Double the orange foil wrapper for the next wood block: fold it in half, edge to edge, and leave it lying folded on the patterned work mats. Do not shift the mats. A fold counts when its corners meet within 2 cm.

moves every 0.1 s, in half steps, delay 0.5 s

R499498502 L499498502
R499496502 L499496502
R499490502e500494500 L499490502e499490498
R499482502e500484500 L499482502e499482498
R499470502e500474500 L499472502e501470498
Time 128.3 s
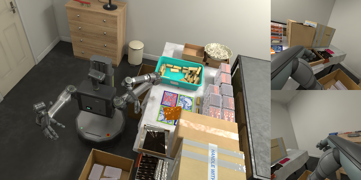C545 R386836469579554471492462408114t518487647i525624648m505625649r485625645l467623622e326897534 L510853543469562428413512548114t518513647i525376648m505376649r485375645l467377622e571849638

R499462502e500466500 L499462502e501462498
R499452502e500456500 L499452502e499452498
R499444502e500448500 L499442502e498446501
R499434502e502438499 L499434502e493440504
R497436503e500440500 L499436502e495440504
R497438503e500442500 L499438502e497442503
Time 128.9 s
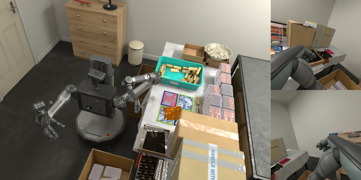C545 R386834469579554471492462408114t518487647i525624648m505625649r485625645l467623622e326895534 L510851543469562428413512548114t518513647i525376648m505376649r485375645l467377622e571847638

R499444502e500446500 L499442502e498444499
R499444502e502448499 L499444502e499444498
R499444502e502448499 L499444502e499444498
R499446502e500450500 L499446502e501446498
R499448502e500452500 L499448502e501446496
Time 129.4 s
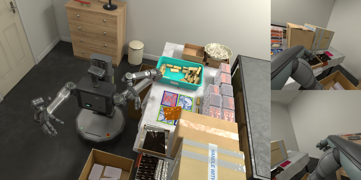C545 R386822469579554471492462408114t518487647i525624648m505625649r485625645l467623622e326883534 L510840543469562428413512548114t518513647i525376648m505376649r485375645l467377622e570836639

R499446502e500450500 L499446502e501446498
R499446502e500450500 L499446502e501446498
R499446504e500450500 L499446502e499446498
R499446504e500450500 L499448502e499446498
R499448502e500452500 L499448502e499446498
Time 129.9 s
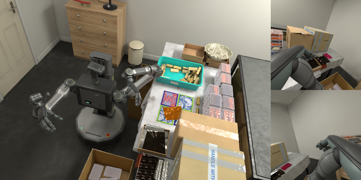C545 R386811469579555471492462408114t518487647i525624648m505625649r485625645l467623622e326872534 L510828543469562428413512548114t518513647i525376648m505376649r485375645l467377622e570825639

R499448502e500450500 L499448502e501446498
R499444502e500448500 L499444502e499444498
R497444503e500448500 L499444502e499444498
R497444503e500448500 L499444502e499446498
R497448503e500452500 L499448504e499448498
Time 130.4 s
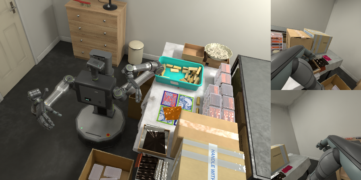C545 R386800469579554471492462408114t518487647i525624648m505625649r485625645l467623622e326861534 L510817543469562428413512548114t518513647i525376648m505376649r485375645l467377622e570814639

R499450502e500452500 L499450502e501448498
R499450502e500454500 L499450502e501448498
R499448504e502452499 L497448503e499446498
R499444504e500448500 L497444503e499444498
R499444504e500448500 L497444505e499444498
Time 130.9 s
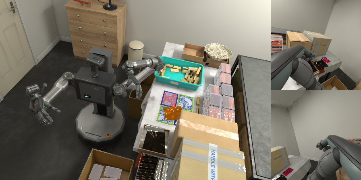C545 R386789469579554471492462408114t518487647i525624648m505625649r485625645l467623622e326850534 L510806542469562428413512548114t518513647i525376648m505376649r485375645l467377622e570803639

R499442502e502446499 L499442504e499442498
R499444502e500446500 L499442502e499444498
R499446502e500450500 L499446502e501444496
R497444503e500446500 L499444502e499444496
R497446503e500450500 L499448502e501446496
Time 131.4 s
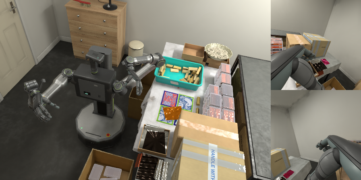C545 R386779469579554471492462408114t518487647i525624648m505625649r485625645l467623622e326840534 L509796542469562428413512548114t518513647i525376648m505376649r485375645l467377622e570792639

R497446503e500450500 L499446502e501446496
R499448504e500452500 L499450502e503446495
R499454502e500456500 L499452502e506448492
R499462502e500464500 L499460504e507454490
R499472502e500474500 L499470504e506464492
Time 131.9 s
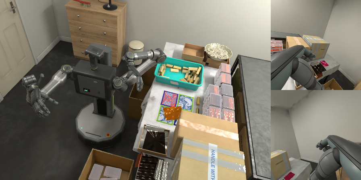C545 R386768469579554471492462408114t518487647i525624648m505625649r485625645l467623622e326829534 L510785543469562428413512548114t518513647i525376648m505376649r485375645l467377622e570781639

R499480502 L497482503e503476495
L497490503
hold
R497496505
hold
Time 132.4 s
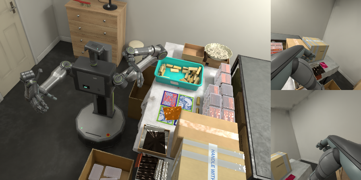C545 R386758469579555471492462408114t518487647i525624648m505625649r485625645l467623622e326819534 L510775542469562428413512548114t518513647i525376648m505376649r485375645l467377622e571771639

hold
R499496502 L499496504
R499490502 L499490502
R499482502e502486499 L499482502e499484496
R499472504e500476500 L499472502e501472496
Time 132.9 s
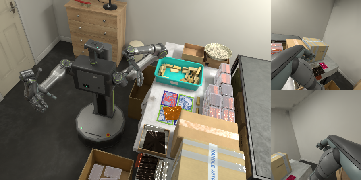C545 R386756469579554471492462408114t518487647i525624648m505625649r485625645l467623622e326817534 L509773543469562428413512548114t518513647i525376648m505376649r485375645l467377622e571768638

R497462505e500466500 L499462504e503460495
R497454505e500458500 L499454504e501452496
R497446503e500450500 L499446504e498446499
R497436503e502440499 L497436503e495440504
R499430502e502434499 L497432503e491438507
R499434504e502438499 L497436503e495440504
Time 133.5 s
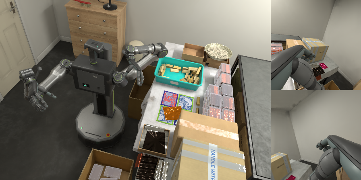C545 R386753469579554471492462408114t518487647i525624648m505625649r485625645l467623622e326814534 L510771542469562428413512548114t518513647i525376648m505376649r485375645l467377622e571766639

R499442504e502446499 L499442504e498444499
R499446502e500450500 L499444502e501446496
R499446502e500450500 L499444502e499444496
R497446503e500450500 L499446502e501444496
R497444505e500448500 L497444505e499444498
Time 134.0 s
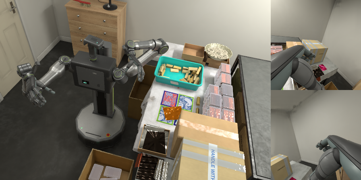C545 R386742469579554471492462408114t518487647i525624648m505625649r485625645l467623622e326803534 L510760542469562428413512548114t518513647i525376648m505376649r485375645l467377622e570756639

R497446505e500450500 L497446505e501444496
R499444502e502448499 L499442502e499442496
R499446502e502448499 L499444502e501444496
R499446502e500450500 L499446502e501444496
R497442505e500446500 L497444503e499444498
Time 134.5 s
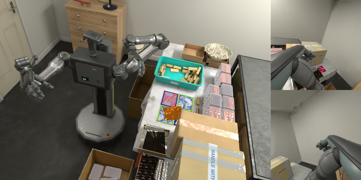C545 R386731469579554471492462408114t518487647i525624648m505625649r485625645l467623622e326792534 L510748542469562428413512548114t518513647i525376648m505376649r485375645l467377622e570744640

R497444505e500448500 L497444505e499444498
R497444505e500448500 L497444505e499444496
R497444503e502448499 L499444504e499442496
R499444502e502448499 L499446502e501444496
R499446502e502450499 L499446502e501444496
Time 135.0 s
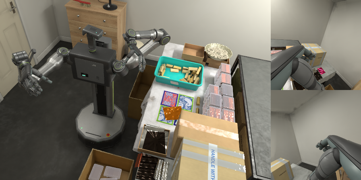C545 R386720469579555471492462408114t518487647i525624648m505625649r485625645l467623622e326781534 L510737542469562428413512548114t518513647i525376648m505376649r485375645l467377622e570733639

R499444504e502448499 L499444502e499444496
R497446505e500450500 L497446505e499444496
R497442505e500446500 L497442505e498442499
R497442505e500446500 L497442505e499442498
R497442505e502446499 L499442502e499442496
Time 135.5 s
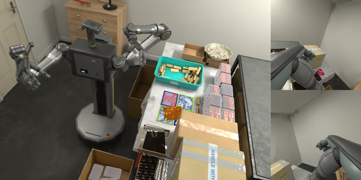C545 R386708469579554471492462408114t518487647i525624648m505625649r485625645l467623622e326769534 L510726543469562428413512548114t518513647i525376648m505376649r485375645l467377622e570722639

R497446503e502450499 L499446502e501444496
R499446502e502450499 L499446502e499446496
R499448502e502452499 L497448505e501446496
R499444504e502448499 L497444505e499444498
R497446505e500450500 L497446505e501444496
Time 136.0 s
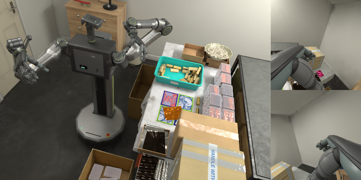C545 R386697469579554471492462408114t518487647i525624648m505625649r485625645l467623622e326758534 L510714543469562428413512548114t518513647i525376648m505376649r485375645l467377622e570711640

R497446505e500450500 L497446505e501444496
R497450505e500454500 L499450502e504444493
R497456503e500458500 L499454502e507448488
R497464503e500468500 L499464502e507456488
R497474503 L497474505e504468493
